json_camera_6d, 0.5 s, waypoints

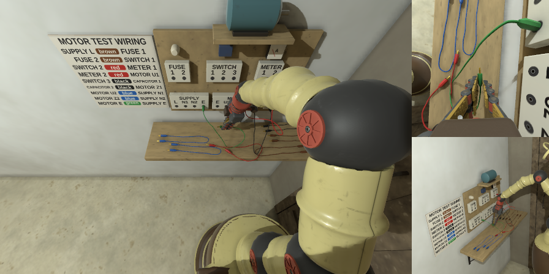R 103 -60 841, -16 36 92, -11 -93 35, 12. Base. Camera 742, 0 -59 -81
{"arm": {"position": [0.103, -0.060, 0.841], "rotation": [-0.981, 0.042, -0.189, -0.107, -0.932, 0.347], "gripper": 0.012}, "base": [0.000, 0.000, 0.000]}

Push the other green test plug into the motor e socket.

{"arm": {"position": [0.105, -0.079, 0.799], "rotation": [-0.873, -0.483, 0.072, 0.478, -0.812, 0.336], "gripper": 0.000}, "base": [0.000, 0.000, 0.000]}
